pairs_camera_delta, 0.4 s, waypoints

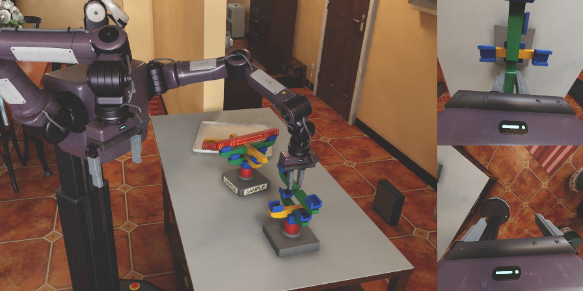R -221 51 934, -2 88 47, -53 39 -76, 110. L 254 132 1426, -2 89 46, -96 11 -25, 21. Base. Camera 977, 2 -89 -46

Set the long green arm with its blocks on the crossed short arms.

R: position x=+0 y=-1 z=+1 rotation rx=-0.1 ry=+0.0 rz=+0.0 | L: position x=-6 y=+14 z=-7 rotation rx=+0.1 ry=-0.5 rz=-0.2 grip=-21
